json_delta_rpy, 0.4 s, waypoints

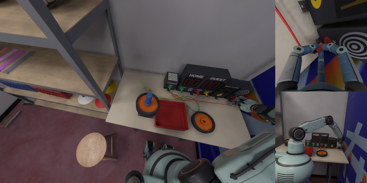R 510 -498 824, 69 -5 -72, 45 -75 48, 13, tips 0 -16 146, 10 6 144, -14 8 147. Base. Camera 39 224 1506, 51 10 -86, 20 -98 0

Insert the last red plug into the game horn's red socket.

{"arm": {"position": {"x": 8.9, "y": 0.0, "z": -0.3}, "rotation": {"roll": 0.0, "pitch": -0.1, "yaw": 0.0}, "grip": 0.00, "thumb": {"thumb_x": 0.0, "thumb_y": 3.4, "thumb_z": -1.3}, "index": {"index_x": 0.1, "index_y": 0.2, "index_z": 0.0}, "middle": {"middle_x": 2.9, "middle_y": -2.6, "middle_z": -1.7}}, "base": {"forward": -0.2, "left": 0.1, "turn_left": 0.0}}
